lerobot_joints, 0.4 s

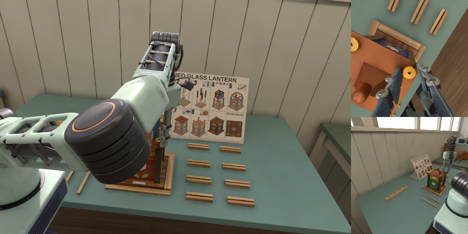R joints 120 70 106 114 -65 95 -134, 241 -343 213, 0 0 -100, -73 -68 0, 33. Torso joints 358. Base. Camera -375 -401 657, 86 2 -51, 7 -99 8
{"j1.pos": 119.6, "j2.pos": 69.5, "j3.pos": 105.8, "j4.pos": 114.5, "j5.pos": -64.6, "j6.pos": 94.9, "j7.pos": -133.9, "grip.pos": 24, "t1.pos": 358.0, "forward.pos": 0.0, "left.pos": 0.0, "turn_left.pos": 0.0}

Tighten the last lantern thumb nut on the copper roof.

{"j1.pos": 119.6, "j2.pos": 69.5, "j3.pos": 105.8, "j4.pos": 114.5, "j5.pos": -64.6, "j6.pos": 94.9, "j7.pos": -133.9, "grip.pos": 1, "t1.pos": 357.9, "forward.pos": 0.0, "left.pos": -0.1, "turn_left.pos": 0.0}
